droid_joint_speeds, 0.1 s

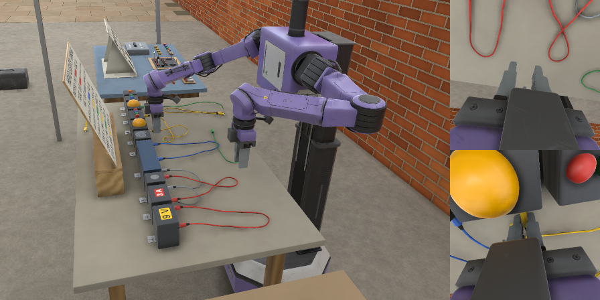R joints 61 27 112 77 -80 -112 80, 568 -132 846, 0 0 -100, 3 -100 0, 11. L joints 120 95 56 131 -59 -108 73, 364 359 947, 0 0 -100, 2 -100 0, 30. Torso joints 762. Base. Camera 744 1380 1569, -27 -84 -47, -96 28 5

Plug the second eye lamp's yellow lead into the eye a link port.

[0.00, -0.01, 0.00, -0.01, 0.00, 0.01, -0.01, 1.00, 0.00, -0.01, 0.00, -0.01, 0.00, 0.01, 0.00, 0.68, 0.000, 0.000, 0.000, 0.00]
